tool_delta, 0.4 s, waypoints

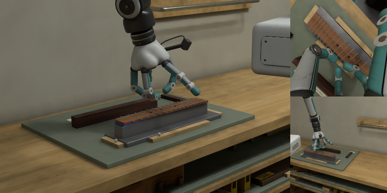R 33 322 1210, 25 96 9, -83 27 -50, 20, tips 0 -18 132, 113 -37 129, 10 15 133, -11 14 132, -113 -37 129. Base. Camera 415, -1 26 97, 100 2 0

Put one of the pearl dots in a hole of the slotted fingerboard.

R470497502490516527501i500501500m500500500r500500500l500500500 B500500500
